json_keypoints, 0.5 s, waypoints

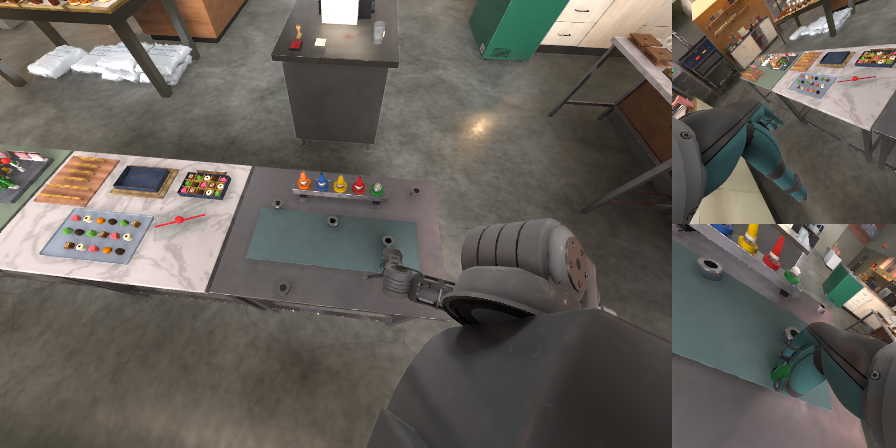R 168 -359 31, 0 0 -100, 26 -97 0, 18, tips 15 30 125, 24 62 125, 6 63 125, -10 40 61. L 553 293 437, 0 0 -100, -100 0 0, 96, tips 15 12 123, 21 -106 124, 4 -106 125, -13 -107 122. Base. Head -60 62. Camera 192 -56 819, 24 -41 -88, -86 -50 0
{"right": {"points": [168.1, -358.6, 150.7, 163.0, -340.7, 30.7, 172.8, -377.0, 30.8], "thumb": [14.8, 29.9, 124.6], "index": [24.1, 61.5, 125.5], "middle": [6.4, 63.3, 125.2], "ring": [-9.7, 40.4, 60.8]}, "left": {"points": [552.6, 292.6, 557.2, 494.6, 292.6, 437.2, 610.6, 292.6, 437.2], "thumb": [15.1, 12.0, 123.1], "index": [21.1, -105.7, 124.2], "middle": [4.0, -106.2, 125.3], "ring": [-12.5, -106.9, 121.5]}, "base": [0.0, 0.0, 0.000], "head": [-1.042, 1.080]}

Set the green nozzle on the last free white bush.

{"right": {"points": [220.9, -448.1, 196.4, 219.8, -436.7, 76.4, 222.1, -459.4, 76.4], "thumb": [15.9, 39.9, 121.6], "index": [23.0, 56.1, 123.8], "middle": [6.3, 59.4, 123.3], "ring": [-9.8, 42.2, 56.2]}, "left": {"points": [552.8, 292.5, 557.3, 494.8, 292.4, 437.3, 610.8, 292.4, 437.3]}, "base": [0.0, -0.1, 0.000], "head": [-1.041, 1.080]}
